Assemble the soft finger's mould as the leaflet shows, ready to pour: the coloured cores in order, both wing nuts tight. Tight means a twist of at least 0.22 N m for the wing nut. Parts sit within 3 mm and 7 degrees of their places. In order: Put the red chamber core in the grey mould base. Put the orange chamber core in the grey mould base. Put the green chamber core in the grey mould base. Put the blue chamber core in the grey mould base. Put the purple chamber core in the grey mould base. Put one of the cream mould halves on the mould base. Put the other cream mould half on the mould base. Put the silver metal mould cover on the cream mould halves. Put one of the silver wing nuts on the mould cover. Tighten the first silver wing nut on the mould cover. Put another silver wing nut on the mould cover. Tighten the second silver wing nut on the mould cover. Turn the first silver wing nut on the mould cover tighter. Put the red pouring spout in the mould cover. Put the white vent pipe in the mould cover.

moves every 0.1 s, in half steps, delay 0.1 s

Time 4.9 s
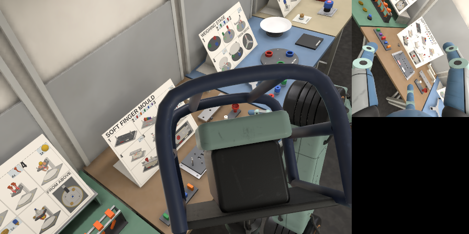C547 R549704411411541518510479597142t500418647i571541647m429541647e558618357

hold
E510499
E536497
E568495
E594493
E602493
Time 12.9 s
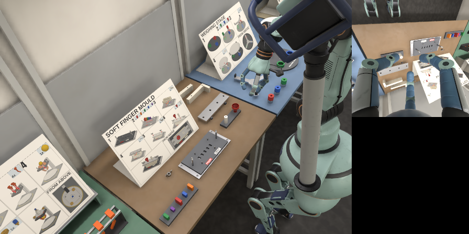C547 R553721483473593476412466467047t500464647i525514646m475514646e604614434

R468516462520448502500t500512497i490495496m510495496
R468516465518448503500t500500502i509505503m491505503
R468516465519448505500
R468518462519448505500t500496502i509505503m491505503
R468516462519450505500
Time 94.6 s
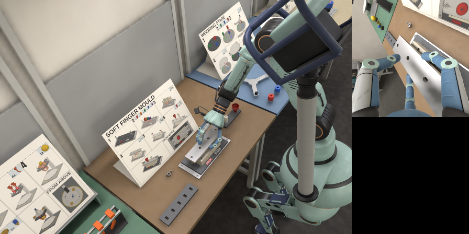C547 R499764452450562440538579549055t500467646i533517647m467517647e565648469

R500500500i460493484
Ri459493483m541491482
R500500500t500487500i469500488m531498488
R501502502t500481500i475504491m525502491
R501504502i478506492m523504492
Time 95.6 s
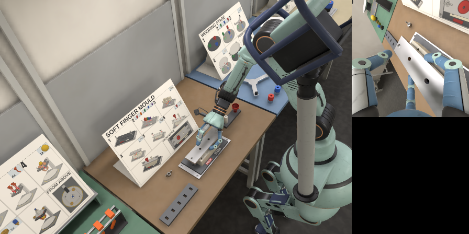C547 R499766451450561439537579549072t500448646i533522645m467521645e564649470

Ri490506498m510506498
Ri492506498m507507499
Ri493506499m506506499
Ri495506499m504506499
Ri497507500m502507500
Ri498507500m500507500
Ri500507500m499507501
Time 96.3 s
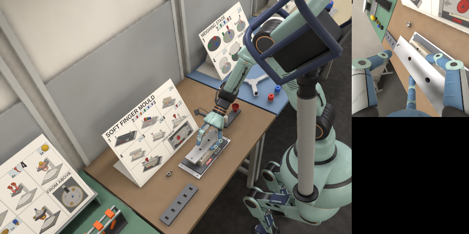C547 R499766451449561439538579549076t500448646i534527645m466526645e563649470

Ri502507500m497507501
Ri503507500m496507501
Rt500498500i508508501m492509501
Ri510508501m489509501
Ri512508501m488510501
Ri513508501m486510501
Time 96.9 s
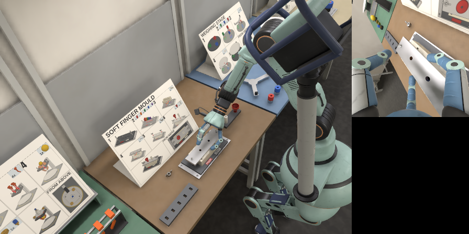C547 R499766452450562440538579549081t500447646i537528646m463526646e564649470

Ri513507500m486509500
Ri505496500m484510500
Ri500493500m484510500
Ri497493500m499497500
Rm505493500
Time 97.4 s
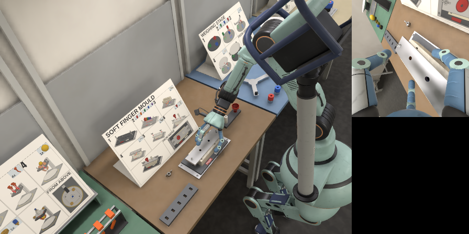C547 R499767452450562440538579549101t500447646i549530647m446535647e563649470

hold
Rm504496500
hold
hold
R501480504
R505458512t500502500i497498500m503498500
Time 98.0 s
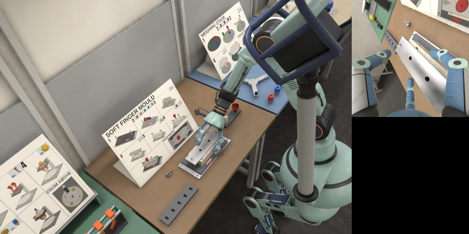C547 R499767452450562440538579549093t500446646i547527647m453527647e563649470

R517454536500506500500t500510500i490494500m510494500
R527462563498514501500t500511500i490494500m510494500
R534478584498518501500t500512500i490494500m510494500
R536494593497520500500t500512500i490494500m510494500
R536502595497522500500t500511500i489494500m511494500
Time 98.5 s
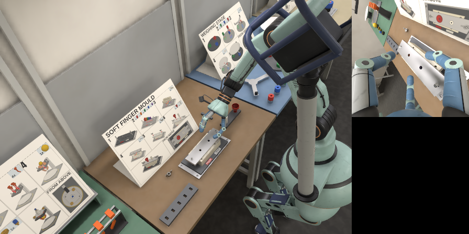C547 R504757465444561444542579545071t500457646i537521647m462522647e573644469

R534504597500520500500t500512500i489494500m511494500
R523506598500522500500t500512500i489494500m511494500
R510506599497524500500t500504499i494497498m506497498
R492508599497526500500t500502500i498499500m503498500
R473508596500528500500t500504499i494496498m506496498
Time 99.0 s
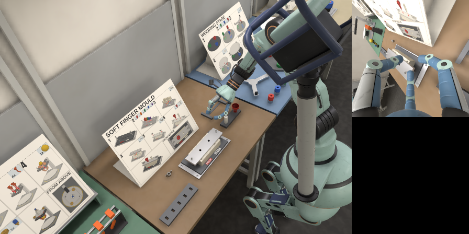C547 R511758492433560456550580533037t500474646i523513647m477514647e576647478

R457508589501530502500t500513496i485491494m515491494
R443510582501530502500t500501500i499499500m501499500
R433510575500530500500t500506498i492496497m508495497
R426510567500528500500t500495503i507504504m493504504
R418512561501528502500
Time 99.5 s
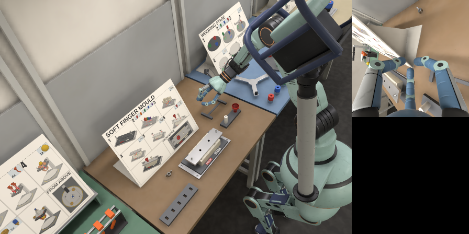C547 R498760516424559474556580519021t500480645i515509644m485509644e572653486

R412514553501528502500
R408516543501528502500m497502501
R405518533501528502500m499501500
R402520520501526502500
R399522507501522502500
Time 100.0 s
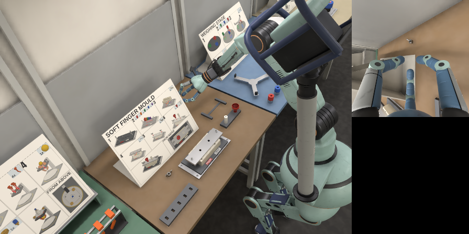C547 R475764531419559493559581504031t500477647i520512647m480512647e561662489

R400524496501520502500
R404526489500518500500
R420528486500516500500
R434530487501514502500
R455530490
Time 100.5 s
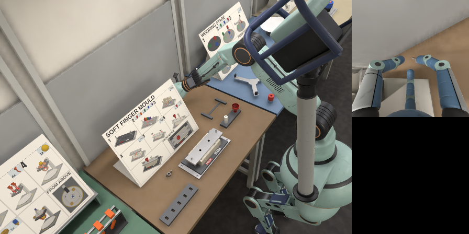C547 R450771531419559507558581494031t500477647i520512647m480512647e548672487

R476530494
R492522496500502500500
hold
R499504498
hold
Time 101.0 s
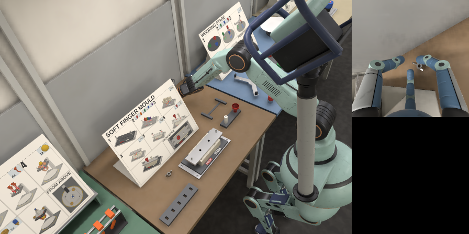C547 R443777530420558511558581492031t500477647i520512647m480512647e543678487

hold
hold
R497514497
R495528497
R496532498
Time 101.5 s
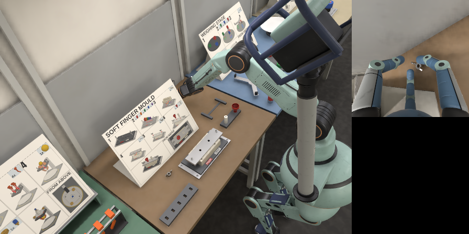C547 R443779529420559511558581492031t500477647i520512647m480512647e543679487

R499528498
R500516500
R500506500
Ri501503500
hold
Rt500506500i496500501m504500501
Ri496500501
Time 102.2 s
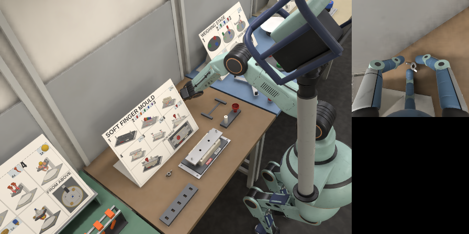C547 R443784529419558511558581492029t500477647i520509646m480510646e541682488

Rm505499501
Rt500502499i497500499m503500499
Rt500505498i493498497m507498497
Rt500501500i497501500m502501500
Ri499502500m501501500
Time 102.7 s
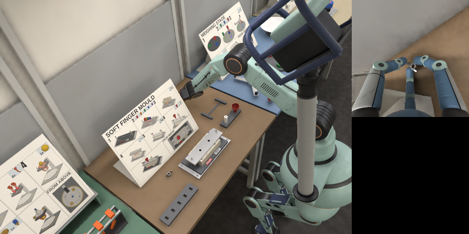C547 R443784529420558511558581492018t500484646i516507646m485507646e541683488

Rt500502499i496499498m505498498
hold
Rm505498498
R500498500t500503499i495499499m505498498
R500488500m506498498
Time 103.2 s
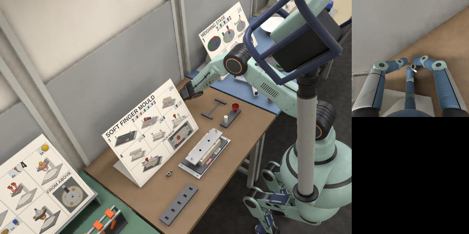C547 R443784529420558511558581492016t500485646i515507645m485507646e541683488

R500476500
R500470500i494498498
R500474500t500499500i496499498m504499498
R500484500t500498501i497500499m503500499
Ri497501499
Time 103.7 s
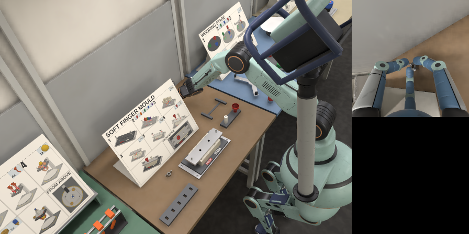C547 R443778529420558511558581492014t500487645i515507646m486507646e542679487

Ri498501499m502500499
hold
Ri499500500m502500500
hold
R503498500i498500500
